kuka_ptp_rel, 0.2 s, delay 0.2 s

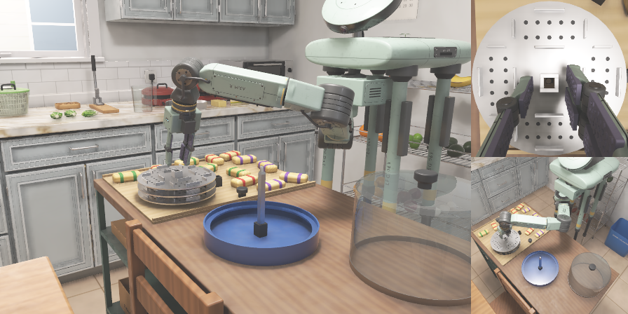R joints -47 110 80 87 56 87 46, 760 -73 119, 0 -33 -95, -100 0 0, 36. Torso joints 586. Base. Camera 1238 951 417, -53 -81 -26, -84 55 0

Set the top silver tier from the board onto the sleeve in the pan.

PTP_REL {A1 -0.13, A2 -0.86, A3 0.73, A4 0.78, A5 0.77, A6 -0.97, A7 0.01}
